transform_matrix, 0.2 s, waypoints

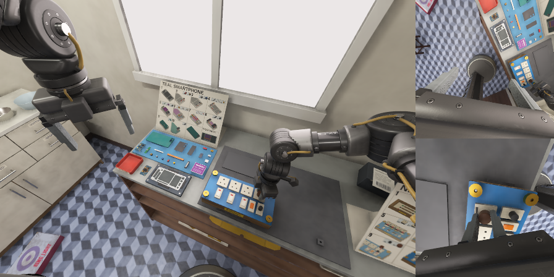R 451 -196 881, 0 0 -100, -100 -5 0, 25. L 380 259 1266, 0 0 -100, 48 -88 0, 110. Base. Camera 130 5 1536, 69 4 -72, 6 -100 0
right matrix: 0.052 -0.999 0.000 0.451 -0.999 -0.052 -0.001 -0.196 0.001 0.000 -1.000 0.881; gripper: 0.025
left matrix: 0.878 0.478 -0.003 0.380 0.478 -0.878 -0.001 0.259 -0.003 0.000 -1.000 1.266; gripper: 0.110
base: 0.000 0.000 0.000

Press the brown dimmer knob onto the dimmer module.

right matrix: 0.052 -0.999 0.000 0.451 -0.999 -0.052 -0.001 -0.196 0.001 0.000 -1.000 0.883; gripper: 0.015
left matrix: 0.878 0.478 -0.002 0.380 0.478 -0.878 -0.001 0.259 -0.003 0.000 -1.000 1.267
